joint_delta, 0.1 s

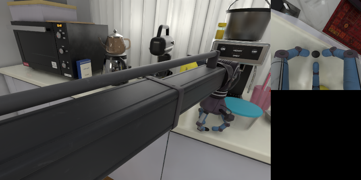R joints 21 211 215 0 -90 -111, 848 -311 787, 0 0 -100, 0 100 0, 37, tips 0 -27 132, 23 13 132, -23 14 132. Torso joints 542. Camera 303 -246 1154, 82 40 -41, 45 -89 4

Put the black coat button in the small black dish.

R500500500500500500501t500500500i500500500m500500500 T498
